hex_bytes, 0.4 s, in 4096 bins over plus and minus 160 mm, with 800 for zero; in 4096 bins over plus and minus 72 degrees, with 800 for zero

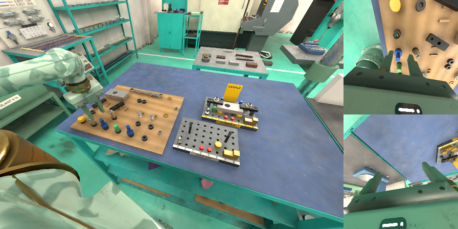R 497 263 130, 26 87 41, -84 -1 54, 110. L -316 368 374, 1 100 0, 54 0 84, 40. Base. Camera 1323, 0 71 70, 100 0 0

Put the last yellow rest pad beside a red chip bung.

800800800800800800000C616708F6800800800A3D800800800
